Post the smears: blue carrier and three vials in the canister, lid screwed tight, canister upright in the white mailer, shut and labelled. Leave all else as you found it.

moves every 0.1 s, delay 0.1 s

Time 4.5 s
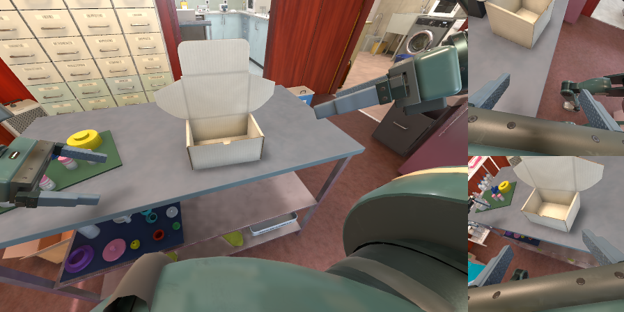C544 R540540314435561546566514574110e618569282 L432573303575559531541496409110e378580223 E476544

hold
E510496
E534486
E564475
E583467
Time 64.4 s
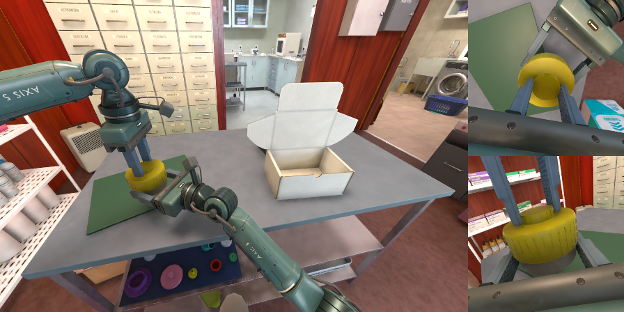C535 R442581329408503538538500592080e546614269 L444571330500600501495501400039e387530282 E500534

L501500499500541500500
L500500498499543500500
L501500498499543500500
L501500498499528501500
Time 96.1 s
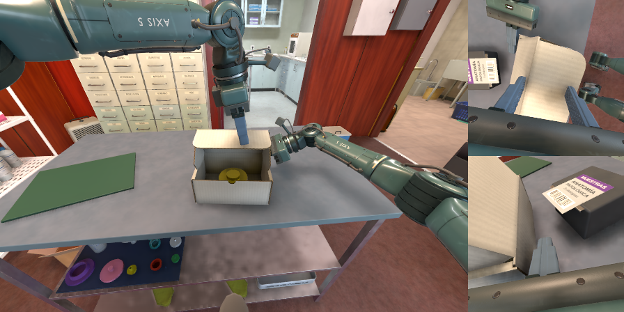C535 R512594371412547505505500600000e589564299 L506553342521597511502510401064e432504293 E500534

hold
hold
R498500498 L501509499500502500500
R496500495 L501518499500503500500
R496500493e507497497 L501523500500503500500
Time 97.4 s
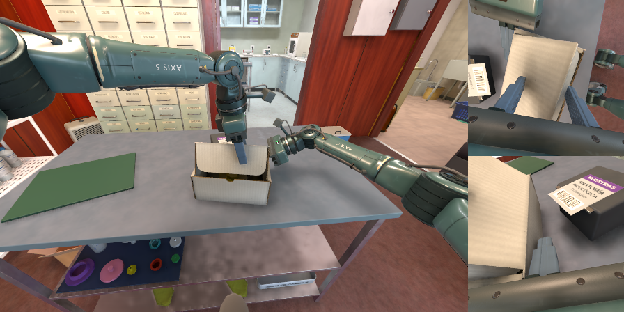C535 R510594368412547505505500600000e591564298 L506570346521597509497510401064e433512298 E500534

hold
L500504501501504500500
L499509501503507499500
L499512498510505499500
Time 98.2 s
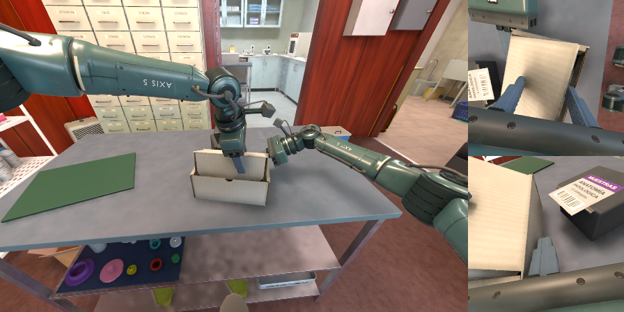C535 R510594368412547505505500600000e591564298 L506576344524594526491528405064e427509296 E500534

L497510494485500502500
R500500501500501500500 L498510496480500503500
L499509497479500503500
L500508497481500502500
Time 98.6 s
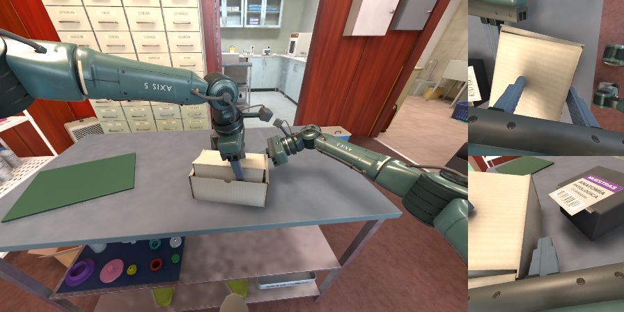C535 R510594368412547505506500600000e592564298 L505579342522597513490515402065e428513298 E500534

R500501500 L500508498484500501500
L500510499488500501500
L500512499492500501500
L500507499496500500500
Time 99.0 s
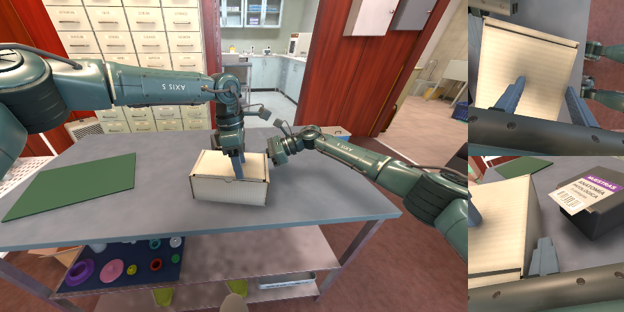C535 R510594368412547505506500600000e592564298 L505581341520598493490495401064e433519302 E500534

L500504499
hold
hold
R501500493 L501504491
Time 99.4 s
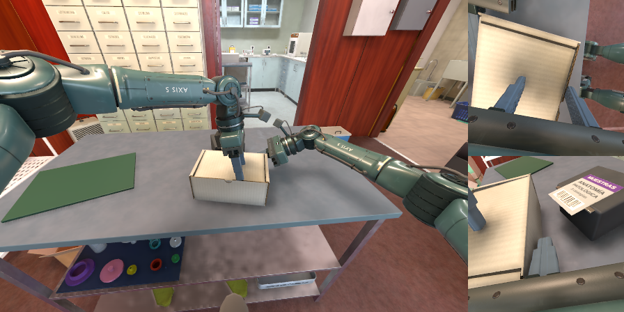C535 R510594368412547505506500600000e592564298 L505582341520598491490493401064e433520302 E500534

R501500485 L501504484
R502501482 L501504480
R502501483 L501504481
R501500490 L501504488
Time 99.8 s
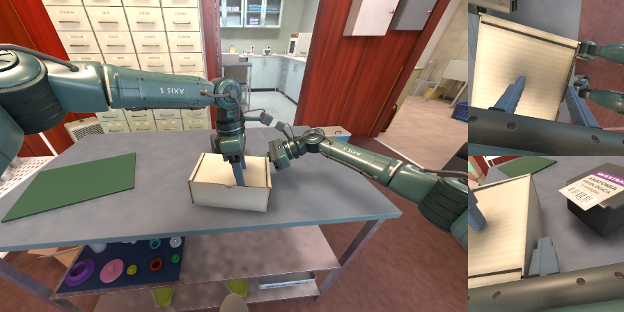C535 R510595362412547506506500600000e597564295 L505582335520598491490493401064e431518301 E500534

hold
hold
L500503498
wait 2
R507492502 L500492499
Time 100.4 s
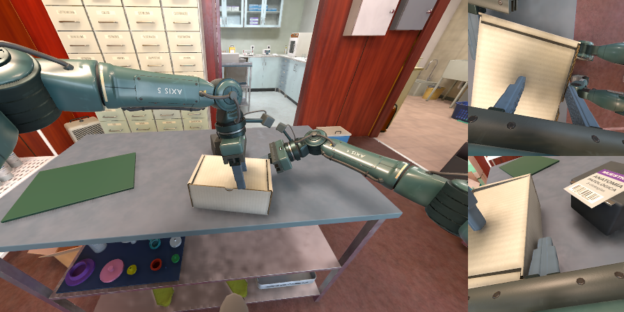C535 R511594360412547505506500600000e599564293 L506582333520598491490493401064e430517301 E500534

R514482504 L499481500
R516471503 L492469506499501499500e495489494
R512464500 L481467512500503497460e487491493
R507456497 L469475520501505494460e477499494
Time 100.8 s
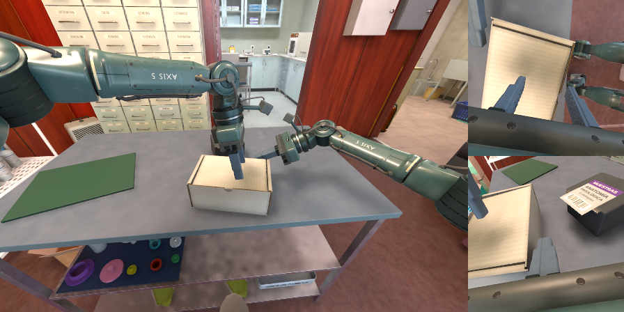C535 R516585361412547506506500600000e601561293 L503573335521597490489492401063e429515299 E500534

R503454495501499499540 L461487525501506493460
R498463497506499494540 L457492528501506493460
R493477501511499488540 L457492528501506493460
R489489505516500484540 L457492528501506493467
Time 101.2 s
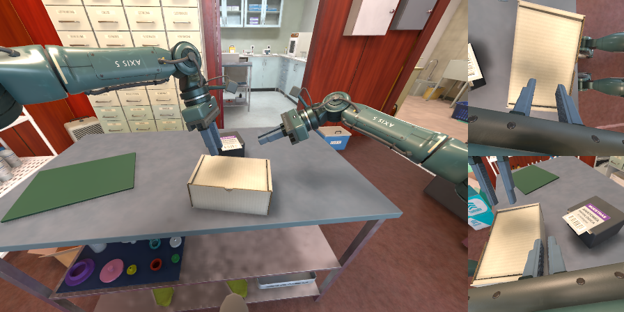C535 R517568360415552508505493600014e603551292 L486566346530595489480495402028e419517297 E500534

R486497508518499482540 L458492527501505493500
R485503512518499481540 L466494522501504494500
R485505515518499480534 L475496516501504496500
R484508518519499480500e479478510 L487498509
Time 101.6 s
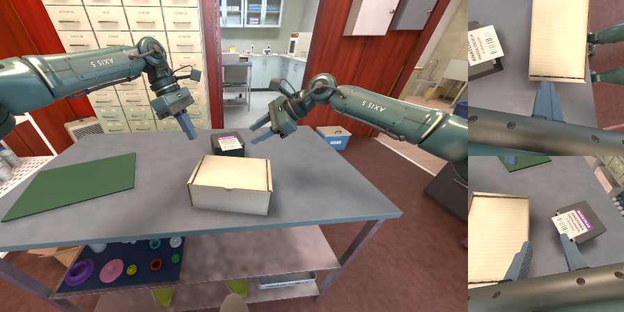C535 R511568364432569523498466594050e599542295 L470563356538592488472499404000e413522297 E500534

R484509520519499481500e477480510
R486511521517499482500e476484509 L500500500
R488511520515500484500
R490508516512500488500
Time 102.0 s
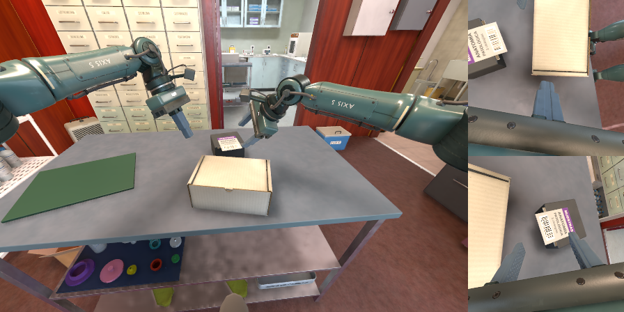C535 R504572373451576542484445582070e589534299 L467563357539591488471499404000e413523298 E500534

R493505511508500492500
R497503506504500496500
hold
hold
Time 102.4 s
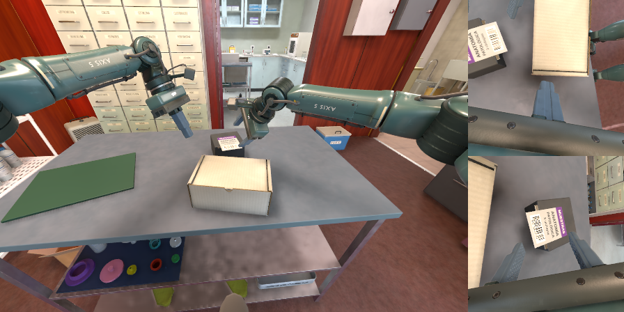C535 R501574377459576550478438576070e583532302 L467563357539591488471499404000e413523297 E500534

hold
R494508502
R488516504499499501500
R486520507
R489518510500499500500
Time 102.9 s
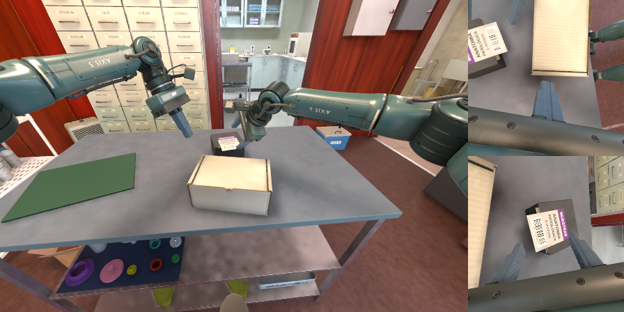C535 R499578378458576549478439576070e581533303 L468563357539591488471500404000e413523298 E500534

R492516510
R493513509
R496508505
hold
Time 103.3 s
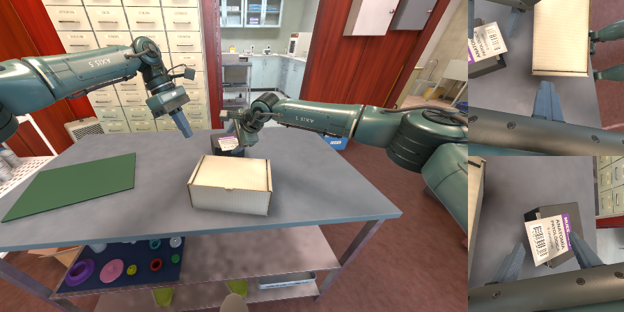C535 R495585382458576549477439576070e575538305 L468563357539591488471499404000e413523297 E500534

hold
R500500500500500500460
R500500500500500500460
R500500500500500500460
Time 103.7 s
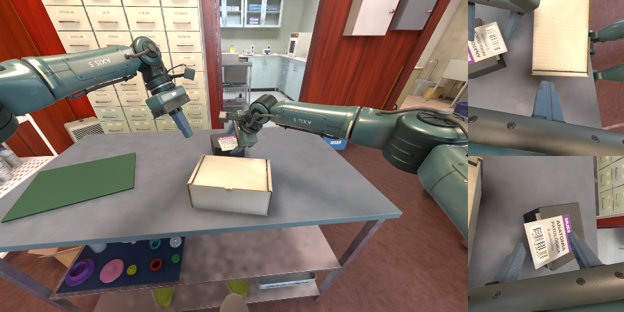C535 R494585382458576549477439576064e574538305 L468563357539591488471500404000e413523297 E500534

R500500500500500500460
R500500500500500500462
hold
hold
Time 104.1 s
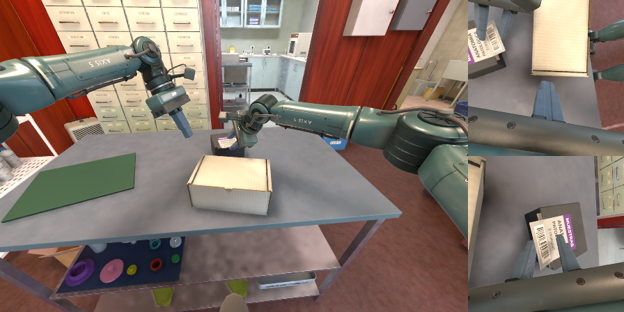C535 R494585382458576549477439576028e574538306 L467563357539591488471500404000e412523298 E500534

hold
hold
hold
hold
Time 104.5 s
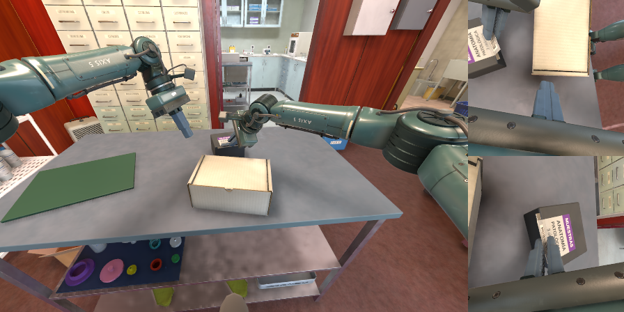C535 R494585382458576549477439576006e574538305 L467563357539591488471499404000e413523297 E500534

hold
R500500500500500500497
hold
hold
hold
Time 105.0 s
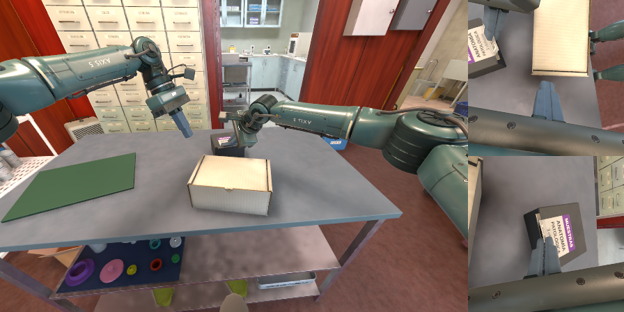C535 R494585382458576549477439576000e574538305 L468563357539591488471499404000e413523297 E500534

hold
hold
R500496501
R500489502
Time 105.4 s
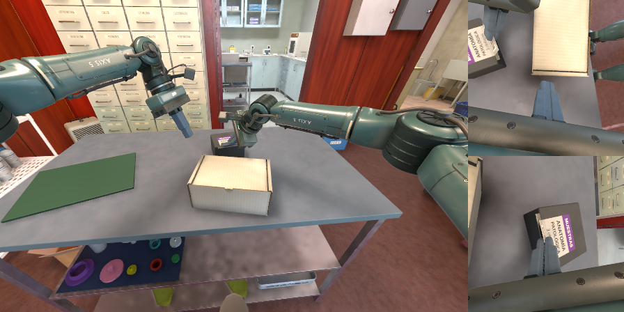C535 R494585382458576549477439576000e574538305 L468563357539591488471499404000e413523297 E500534

R499483504
R499482504
R499475503
R499467502
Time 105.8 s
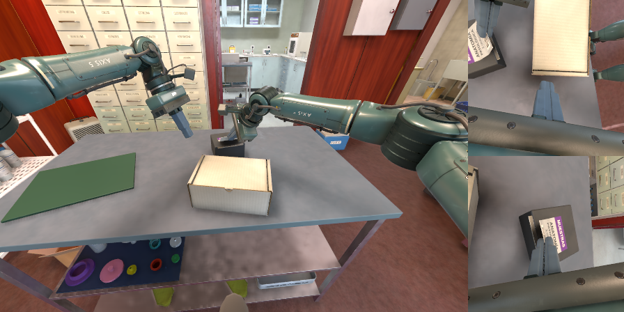C535 R494579383458576549477439576000e573536305 L468563357539591488471499404000e413523297 E500534

R499465493501502500500
R500470479503506501500
R501480465504510501500
R501490456505512501500
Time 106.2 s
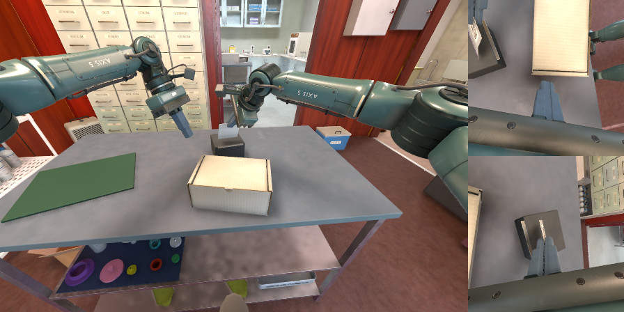C535 R494566380460575552480437575000e575528303 L468563357539591488471499404000e413523297 E500534

R501498451505513500500
R502500449505513500500
R502500450504512501500e505480489
R502500450504512501500
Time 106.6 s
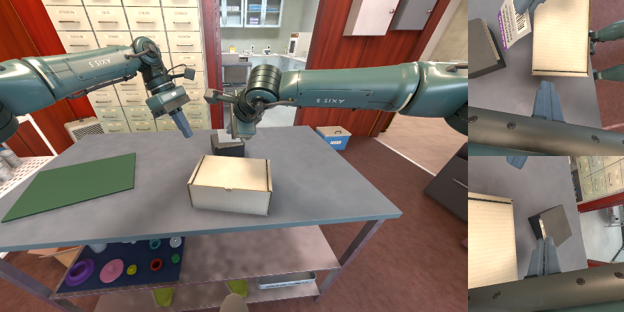C535 R495563359470570565495431572000e582518297 L468563357539591488471499404000e413523298 E500534

R502501455504512500500
R501500464503510500500
R501500477502506500500
R501500490
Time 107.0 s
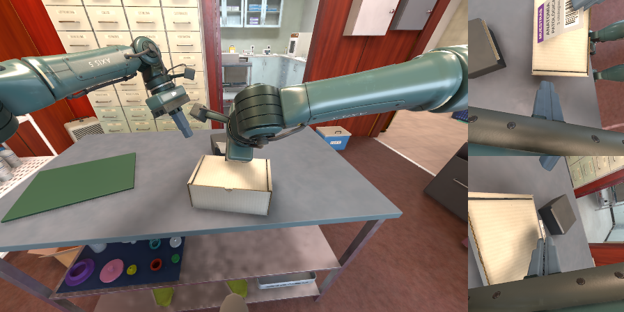C535 R496563341481565574507426567000e581512295 L467563357539591488471499404000e413523298 E500534

R500501498
hold
hold
hold
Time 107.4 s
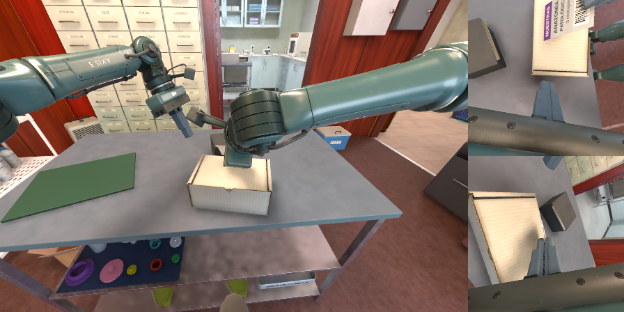C535 R497563338482564575508426566000e580511294 L468563357539591488471499404000e413523297 E500534

R500509499500501500500
R500518498 L502500500
R499521496 L511504498
R499519493 L523507495
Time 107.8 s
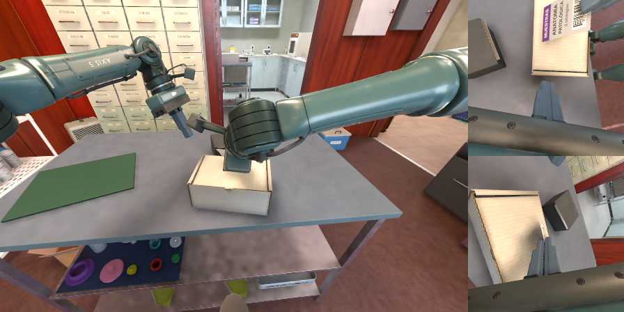C535 R497566338483564575509426566000e579512296 L468563357539591488471500404000e413523298 E500534

R499518492e495503504 L535511492e512499504
R499517493 L544514490e517498506
R499516494 L547515490
R500515495 L546515490
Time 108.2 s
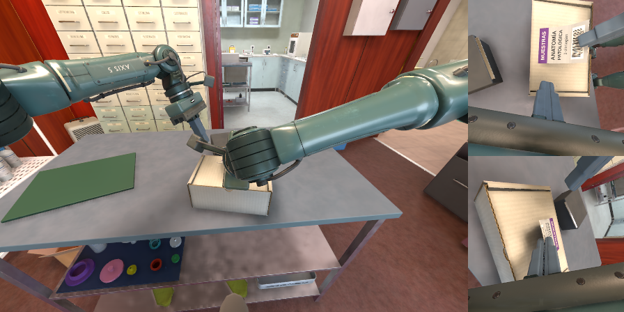C535 R496574334483564575509425566000e577515298 L482567354539591488471499404000e418523299 E500534

R500509497 L538518492
L528521494
L514521497
L505520499
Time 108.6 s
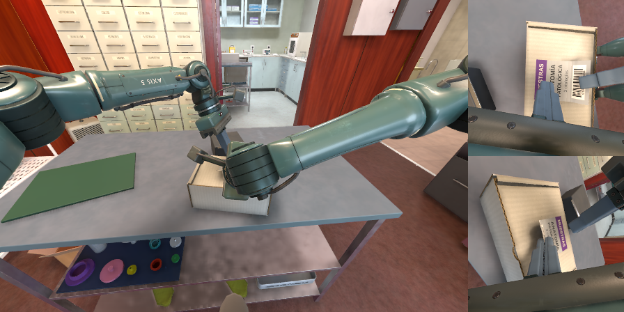C535 R496578333482564575509426566000e576517299 L498575351538591488471499404000e426526303 E500534

L500516500
L499512500
hold
L499505500
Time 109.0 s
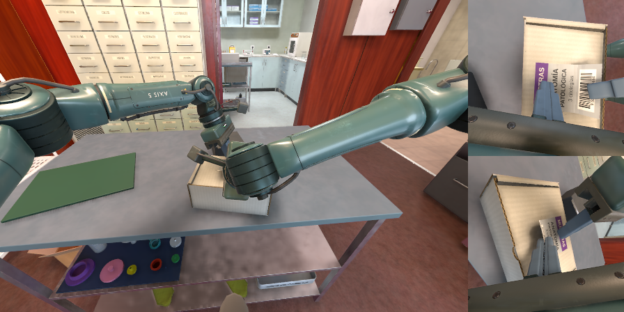C535 R496578333483564575509426566000e576517299 L500581351539591488471500404000e426529304 E500534

hold
hold
R500500500500500500512
hold
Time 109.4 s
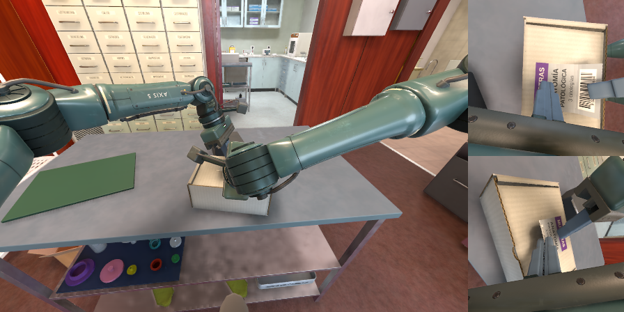C535 R496578333483564575509426566000e576517299 L500582351539591488471500404000e425529304 E500534

hold
hold
R500497497
R500491490
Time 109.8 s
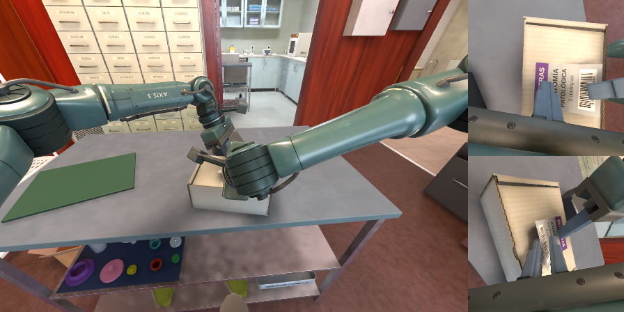C535 R496578333483564575509426566012e576517299 L500582351539591488471500404000e425529304 E500534

R504486486499499500500
R511484486497497500500
R522484490495495500540
R535484494493491500540
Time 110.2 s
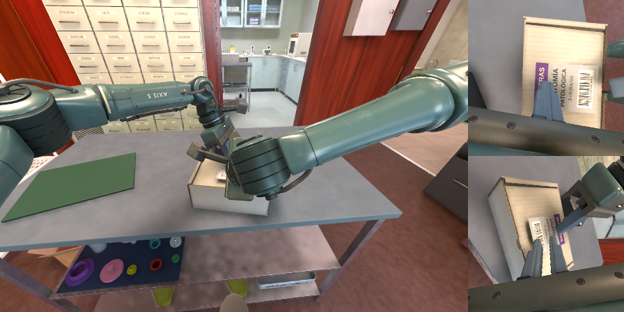C535 R498573328481566573507427568012e580514296 L500582351539591488471500404000e425529304 E500534

R544484497492489500540e564505464 L499501497
R546483498491488500535e562509458 L499495493
R546484497491488500500e555515456 L498492486
R546484497491488500500 L497495480
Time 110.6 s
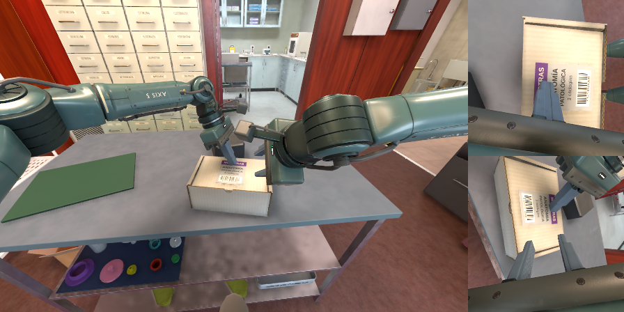C535 R516566326472574561496435576043e605516282 L499581349539591488471499404000e424528303 E500534

R541485497492489499500 L497503482
R532489498494491499500 L498509491e493498497
R520493499496494500500 L500509497
R509497499 L500505499
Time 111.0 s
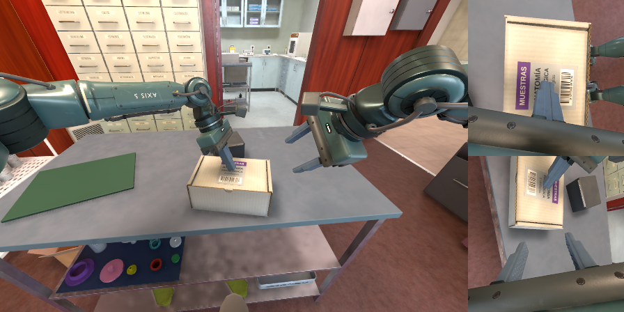C535 R533559325463580548483444581060e621523267 L498581342539591488471500404000e419526301 E500534

R502500500 L499500497
L498494492
L498491486
L498495480
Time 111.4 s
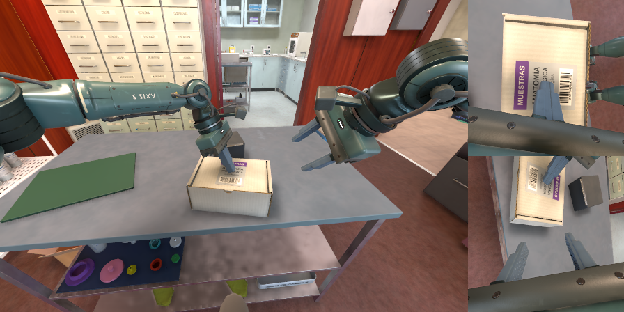C535 R535559324462581545482445582060e622524265 L498581341539591488471499404000e418525300 E500534

L498503482
L499510490
L500510498
L500506500
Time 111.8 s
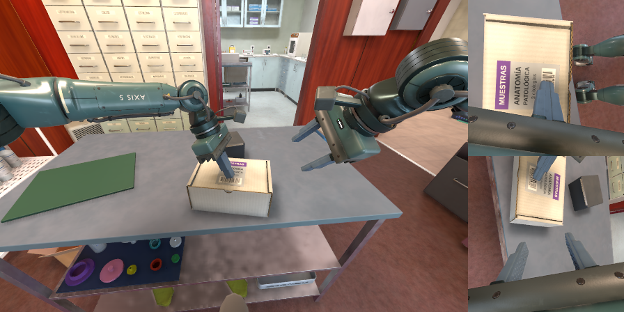C535 R535559325462581545482445582060e622524265 L498581334539591488471500404000e414524298 E500534

L500498500
L499488500
L496478505500500500540
L489474513501500500540
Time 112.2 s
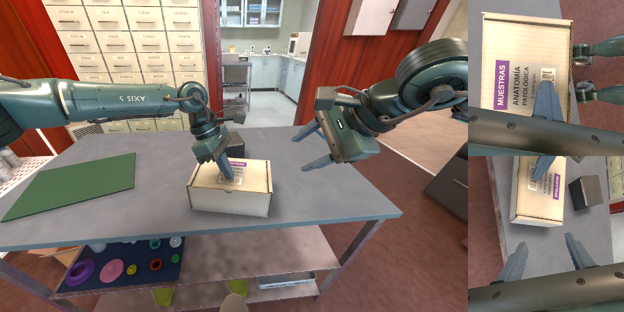C535 R535559324462581545482446582060e622524265 L497580334539591488471499404000e414523298 E500534

L481471522501500500540
L475469528500500500540
L472469530499501500540e505493499
L472468531500501500534
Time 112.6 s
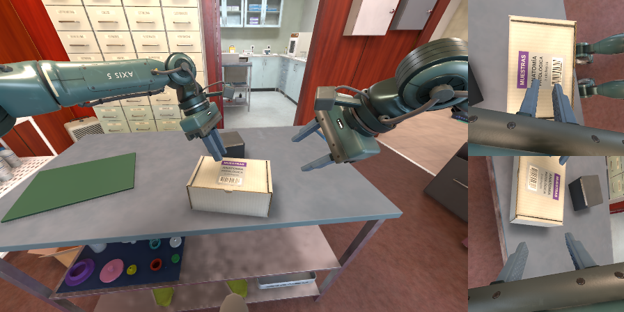C535 R535559324462581545482445582060e622524265 L490568342539591488471500404026e414521297 E500534

L475471528
L480478522
L487486514
L495495506
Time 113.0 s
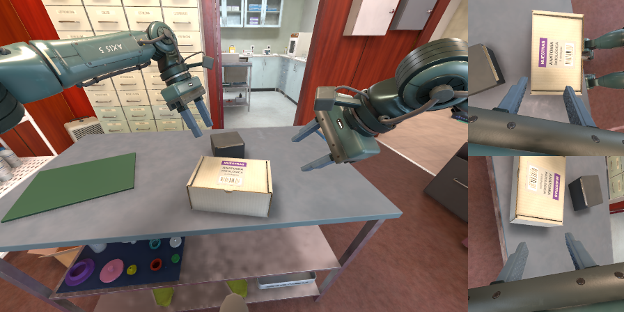C535 R535559324462581545482445582060e622524265 L479555354539591488470500405060e418519298 E500534

hold
hold
L500500500
hold
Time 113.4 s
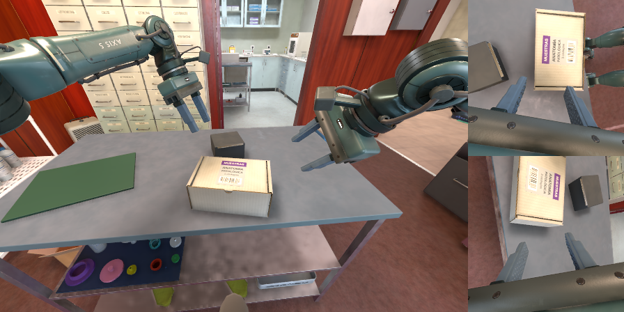C535 R535559324462581545482445582060e622524265 L478554356539591488470500405060e419518298 E500534

hold
hold
hold
hold
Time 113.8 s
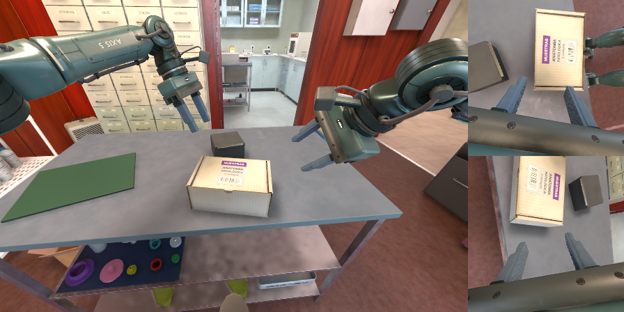C535 R535559324462581545482445582060e622524265 L478554356539591488470500405060e419518298 E500534

hold
